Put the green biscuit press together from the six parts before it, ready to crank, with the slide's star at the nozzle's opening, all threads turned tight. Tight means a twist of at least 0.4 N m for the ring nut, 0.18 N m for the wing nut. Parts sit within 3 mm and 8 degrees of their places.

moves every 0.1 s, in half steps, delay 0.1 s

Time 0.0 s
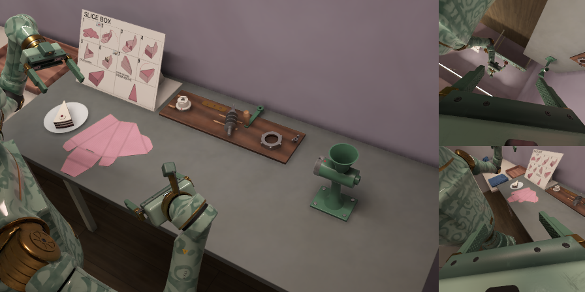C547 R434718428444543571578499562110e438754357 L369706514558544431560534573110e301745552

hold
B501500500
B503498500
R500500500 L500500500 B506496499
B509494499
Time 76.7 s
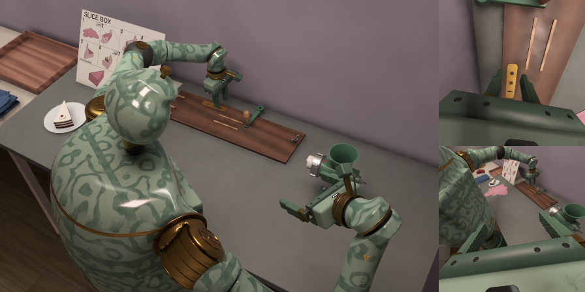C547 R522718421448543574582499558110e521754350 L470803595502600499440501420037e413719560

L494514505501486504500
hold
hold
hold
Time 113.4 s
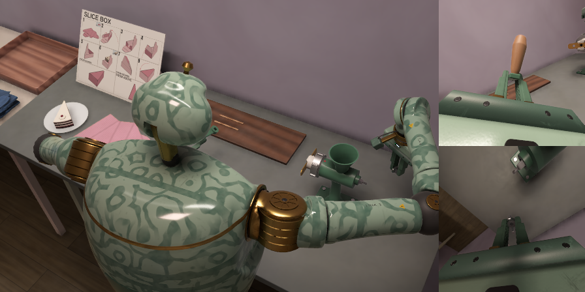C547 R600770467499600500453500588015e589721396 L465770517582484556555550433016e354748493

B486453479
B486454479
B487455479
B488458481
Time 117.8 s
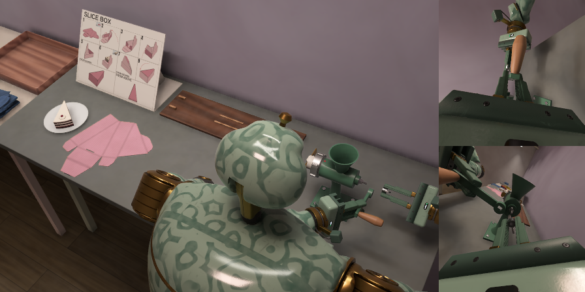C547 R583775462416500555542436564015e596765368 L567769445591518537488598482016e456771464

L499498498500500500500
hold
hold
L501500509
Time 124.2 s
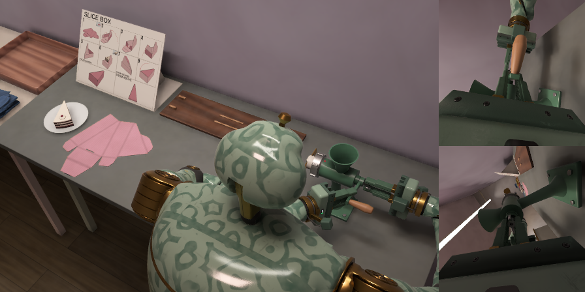C547 R573775468415499553488598482017e596764371 L563771457592515537491598484016e449767471

R508498497
R508492487
R501484477
R490476475
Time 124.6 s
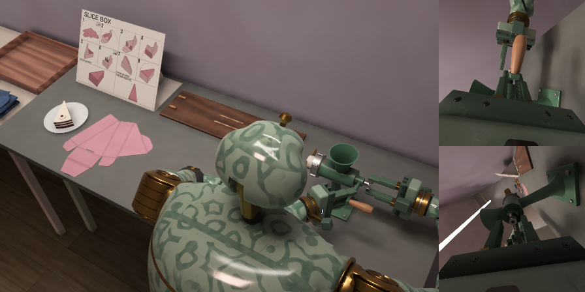C547 R574774466416500554489598482038e597764368 L563772457591515538491598484016e449767471

R489470481
R493468490
R500470503
R508472514
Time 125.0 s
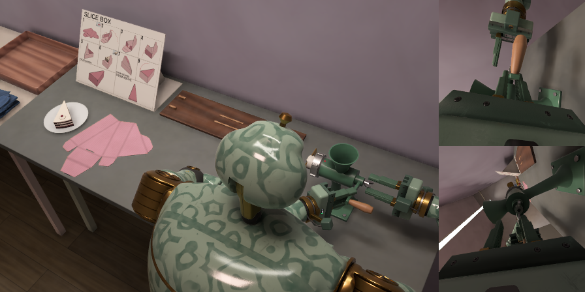C547 R573768464416500554489598482038e599763365 L563771457591514538491598484016e449767471

R515480524
R517492530
R518504532
R518514529
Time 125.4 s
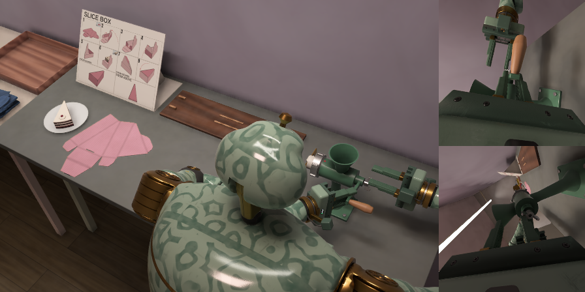C547 R577766470415500553488598482038e599760372 L563771457591515538491598484016e449767471

R512524521
R504530509
R498528497
R489528485
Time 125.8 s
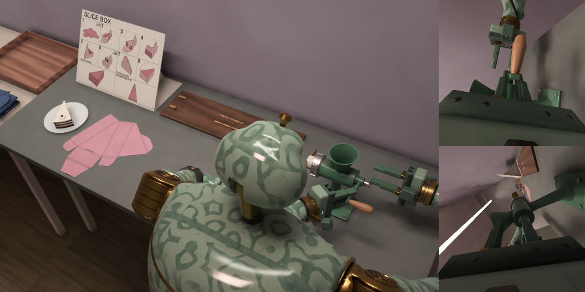C547 R578771472416499553488598483038e598760376 L563772457591515538491598484016e449767471

R482520476
R478508469
R478494466
R479482468
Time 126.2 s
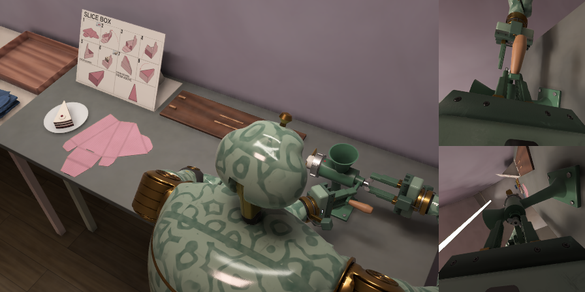C547 R575773467416500554489598482038e598763369 L563771456591515538491598484016e449767471

R485474479
R493468490e502504486
R501468502e501498502
R507472513
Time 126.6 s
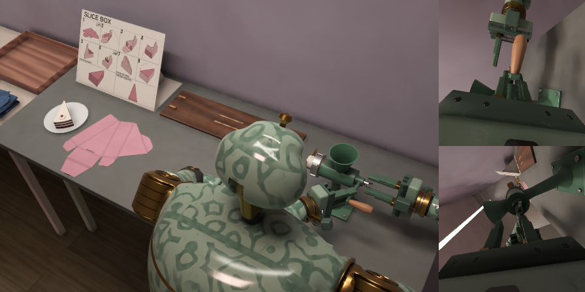C547 R573768464416500554489598482038e599764365 L563771457591514538491598484016e449767471

R513480525
R518492532
R519504530
R518514529
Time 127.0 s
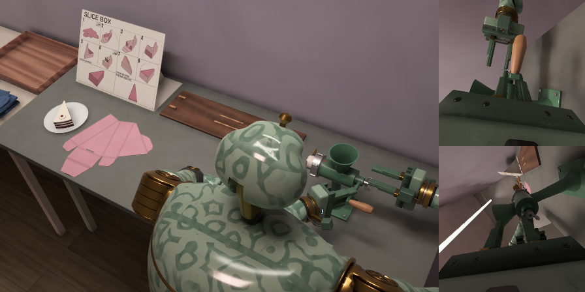C547 R577765470415500553489598482038e599760372 L563771457591515538491598484016e449767471

R512526521
R505530511
R496528498
R489526485
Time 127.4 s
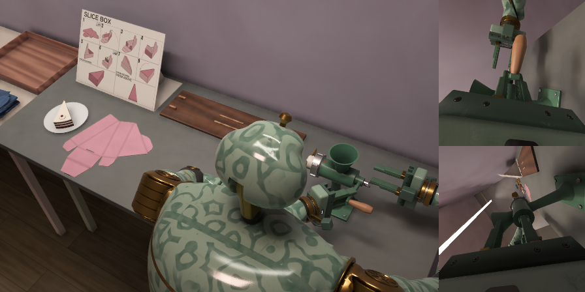C547 R578771472415499553488598482038e597760376 L563772457591515538491598484016e449767471

R482518476
R478508469500500500500
R477494468
R481482470
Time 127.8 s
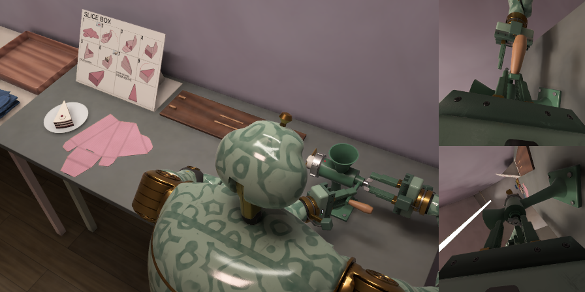C547 R574773467416500554489598483038e597764369 L563771456591515538491598484016e449767471

R485474479
R492470489
R501470502
R508472514
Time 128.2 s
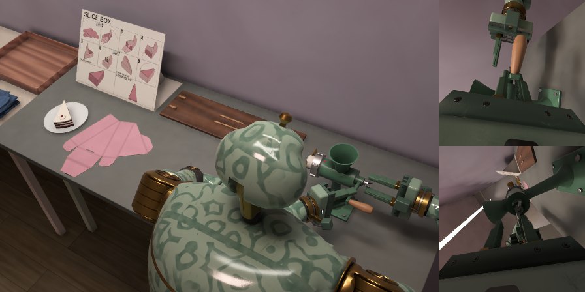C547 R573768464416500554489598482038e599763365 L563771457591514538491598484016e449767471

R515480524
R518490529
R519504530
R517516530
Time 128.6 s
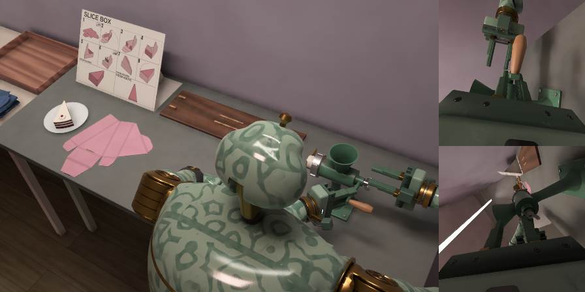C547 R576765470415499553488598483038e599760372 L563771457591514538491598484016e449767471

R511526522
R505528511
R498528497
R489528485
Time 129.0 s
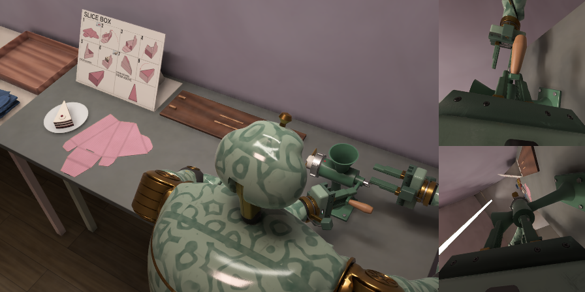C547 R578771472415499553488598483037e597760376 L563772457591515538491598484016e449767471

R482520476
R479508471
R478494466
R481482470
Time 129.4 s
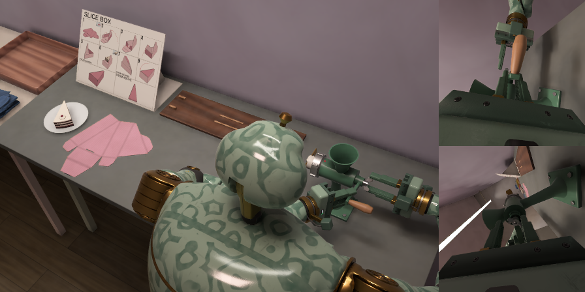C547 R574773467416500554488598483038e597764369 L563771457591515538491598484016e449767471

R485472479
R491470487
R496480495
hold
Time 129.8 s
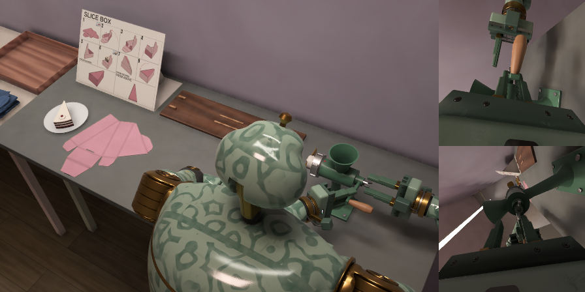C547 R572768464416500554489598482038e599764364 L563771457591514538491598484016e449767471

hold
hold
R503486508
R509478516
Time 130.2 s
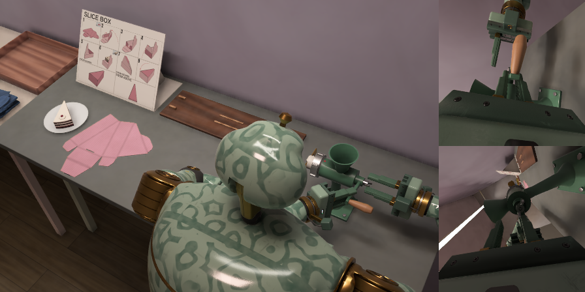C547 R573767464416500554489598482038e599763365 L563771457591514538491598484016e449767471

R515482524
R515492528
R511496519
hold
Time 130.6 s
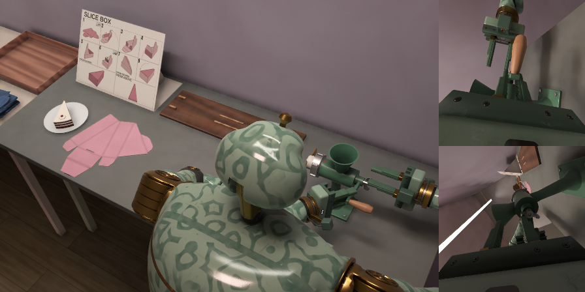C547 R576765469415499553488598482038e599761371 L563771457591515538491598484016e449767471

R500500503
hold
hold
R504508509
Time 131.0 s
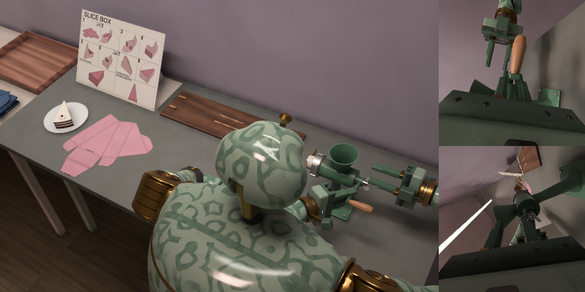C547 R576765469415499553488598482038e599761371 L563771457591515538491598484016e449767471

R512516521
R514524522
R508530514
R502522506
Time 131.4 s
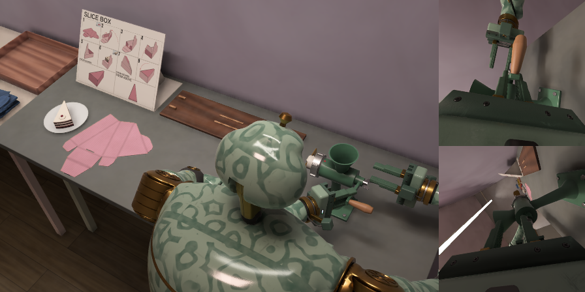C547 R578769472415499553488598483037e598759376 L563772457591515539491598484016e449767470

R501514504
hold
hold
R504506499
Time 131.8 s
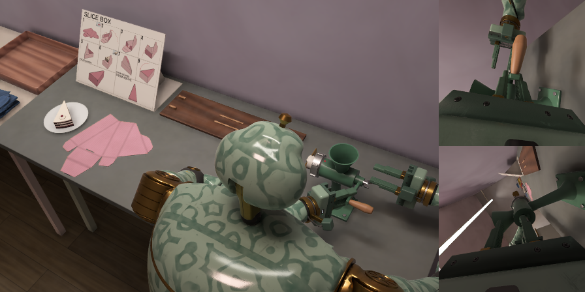C547 R578769472415498553487598483036e597759377 L563772457591515539490598484016e449767471

R510500493
R521500485
R526502479500502497508
R512512476
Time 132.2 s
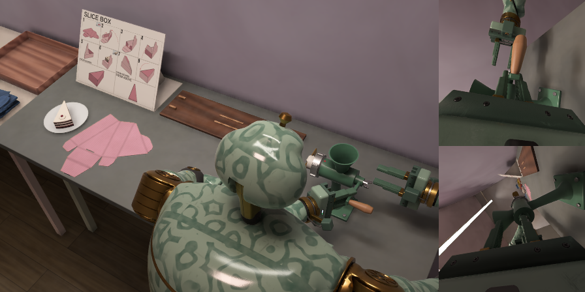C547 R582769470416499554488598483046e599759374 L563772457591515538491598484016e449767470

R494522475
R481526477
R478526479500498500484
R480516492
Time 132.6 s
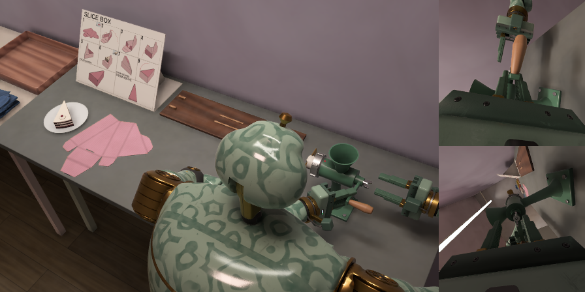C547 R579775465416499554488598483030e599762369 L563772457591515538491598484016e449767470

R482504506500500500500
R474500516
R470498519
R474498516
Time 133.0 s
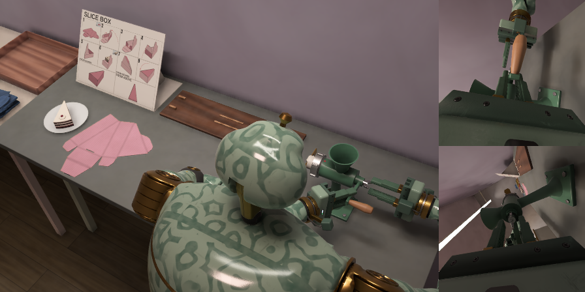C547 R574775468416499554488598483030e597763370 L563772457591515538491598484016e449767470

R484500512
hold
hold
R500498500500500500470
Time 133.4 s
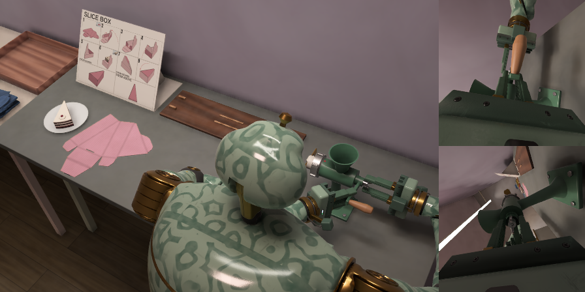C547 R572775469416499554488598483030e596764371 L563772457591515538491598484016e449767470

hold
hold
hold
R497498500495500504500
R497498500471500518500
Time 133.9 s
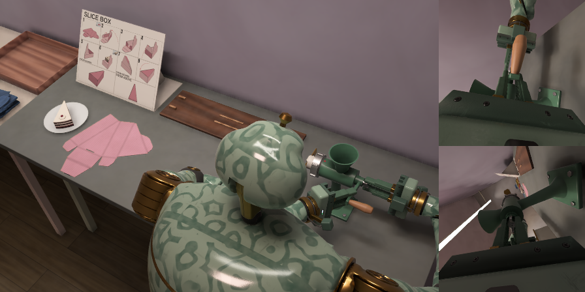C547 R572775469416499554488597482015e596764371 L563771457591515538491598484016e449767470

R498498501446500534500
R498498501436500541500
R497498500433500543500e500500500
R497498500431500545500
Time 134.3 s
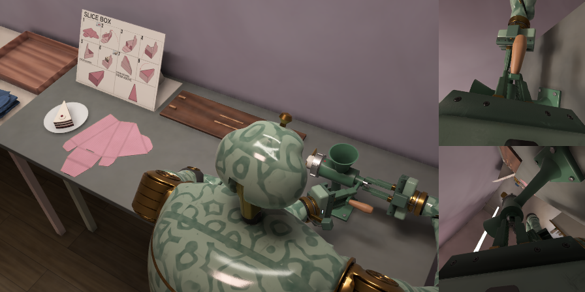C547 R572775469416500554463574443015e597763371 L563771457591515538491598484016e449767471

R498498501436500541500
R498498501460500526500
hold
hold
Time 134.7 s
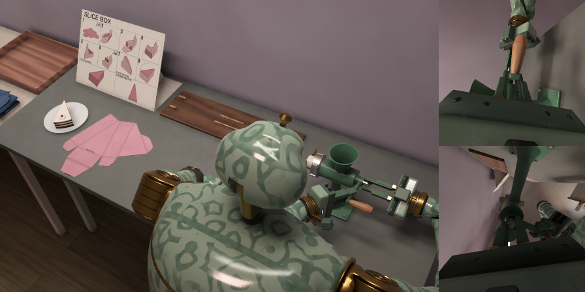C547 R572775469416499554452545425015e597763371 L563771457591515538491598484016e449767471

hold
R498498501459500525500
R498498501427500545500
R498498501444500535500
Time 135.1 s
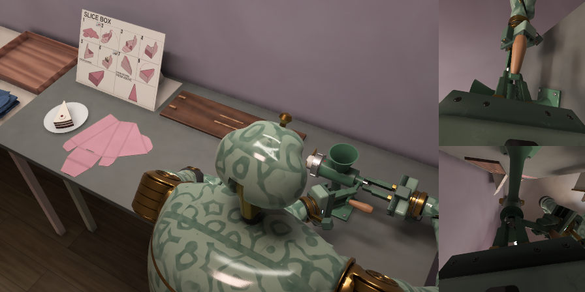C547 R572775469416500554447517417015e598762371 L563771457591515538491598483016e449767471

hold
R498498501494500505500
hold
L498500501502500499520
hold
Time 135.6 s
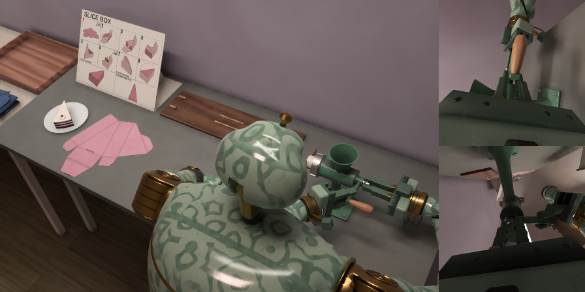C547 R572775469416500554446506416015e598761371 L563771457591515538491598483016e449767471

L497500500
hold
L496498498
L485498493
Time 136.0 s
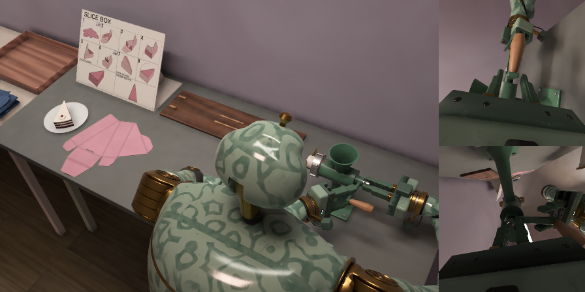C547 R572775469416500554446505416015e598761371 L563771457591515539491598484036e448767471

L472494488
L454490481
R498498501505500496500 L440488474
R498498501530500481500 L433490472e452504498
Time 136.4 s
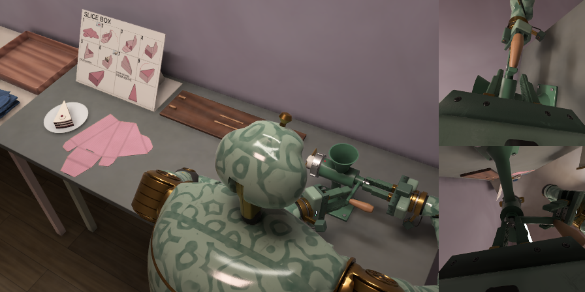C547 R572775469416500554447505416015e598761371 L555770454591515538491598484036e441768469

R498498501559500462500 L437490474
R498498501573500455500 L453490479
R498498501575502454500 L469492485
R498498501575502454500 L484496492
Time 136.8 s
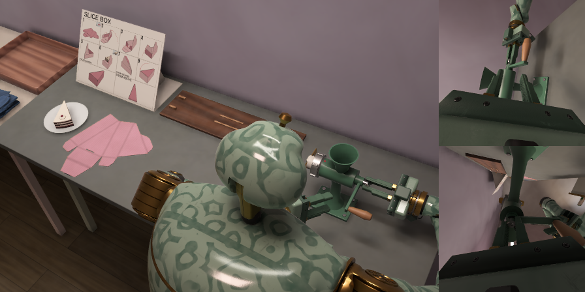C547 R572775469415500553455554429015e597763371 L544768449591515538491598484036e434769469

R498498501575500454500
R498498501575500454500
R498498501575500454500
R498498501575502454500
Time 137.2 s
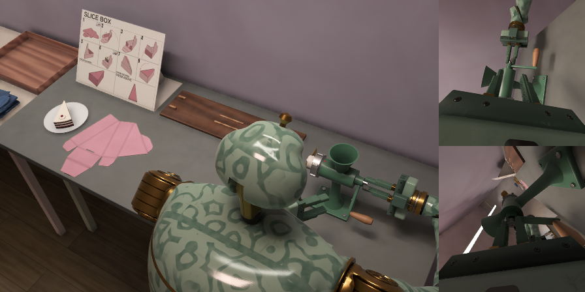C547 R572775469415500553483595473015e596764372 L542768448591515539491598484036e433769468

R498498501572502456500
R498498501551500468500
R498498501529500482531
R498498501514500492500
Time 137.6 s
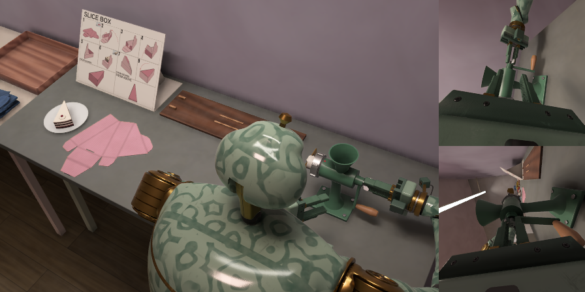C547 R572775469415500553511598517015e595764372 L542768448591515539491598484036e433769468

hold
hold
R503500498
R511500492
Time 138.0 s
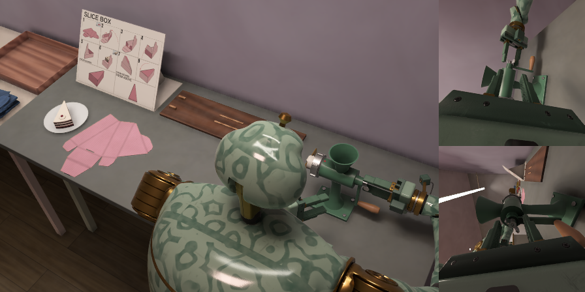C547 R572775469415499553512597521046e595764372 L542768448591515539491598484036e433769468

R521500485
R537500476
R550500467
R552500465
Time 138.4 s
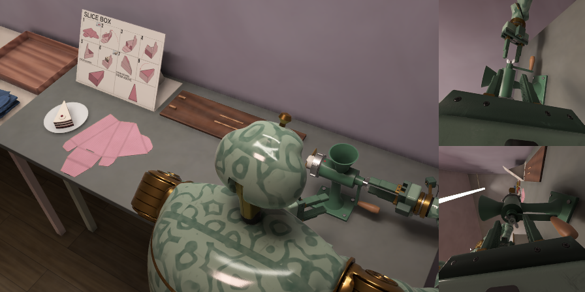C547 R578775465416499553512597521046e598763369 L542768448591515539491598484036e433769468

R547500469
R532498477
R521498485
R510500493
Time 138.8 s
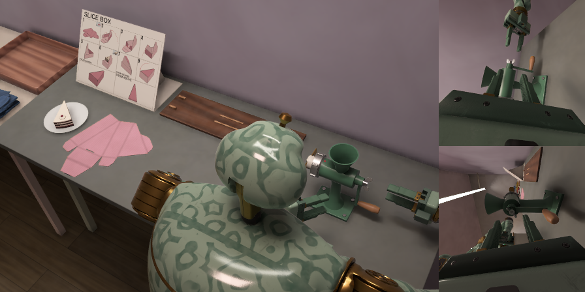C547 R587775459416499553512597521046e601760367 L542768448591515539491598484036e433769468

hold
hold
hold
hold
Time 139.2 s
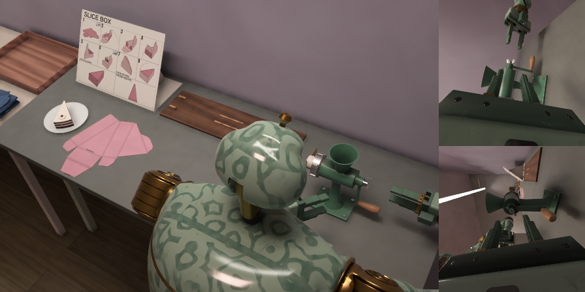C547 R588775459415499553512597521046e601760367 L542768448591515539491598484036e433769468

hold
hold
hold
hold
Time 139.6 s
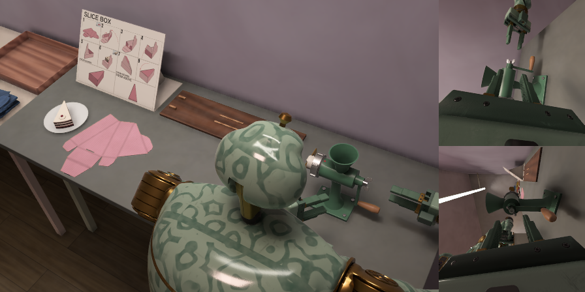C547 R588775459415499553512597521046e601760367 L542768448591515539491598484036e433769468

hold
hold
hold
hold
